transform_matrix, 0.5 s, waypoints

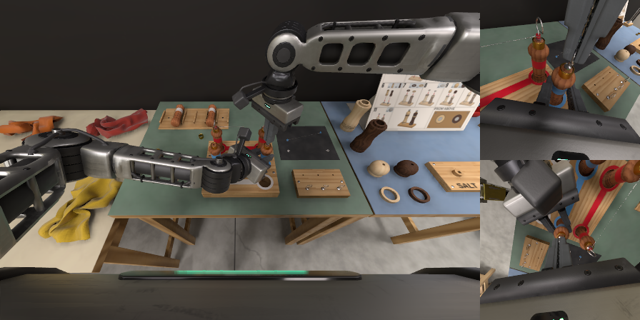R 411 -79 168, -3 -1 -100, 82 58 -3, 1. L 413 -79 89, 63 -62 -47, -70 -71 0, 27. Base. Head 0 55. Camera 112 1 487, 58 0 -82, 0 -100 0
right matrix: -0.578 0.816 -0.035 0.411 0.816 0.578 -0.011 -0.079 0.011 -0.035 -0.999 0.168; gripper: 0.001
left matrix: 0.332 -0.702 0.630 0.413 -0.329 -0.712 -0.620 -0.079 0.884 -0.002 -0.467 0.089; gripper: 0.027
base: 0.000 0.000 0.000
head: 0.001 0.959

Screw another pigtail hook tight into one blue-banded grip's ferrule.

right matrix: 0.556 0.831 -0.031 0.412 0.831 -0.555 0.022 -0.079 0.001 -0.038 -0.999 0.164; gripper: 0.000
left matrix: 0.333 -0.701 0.631 0.413 -0.330 -0.713 -0.619 -0.080 0.883 -0.003 -0.469 0.089; gripper: 0.000
head: -0.007 0.953
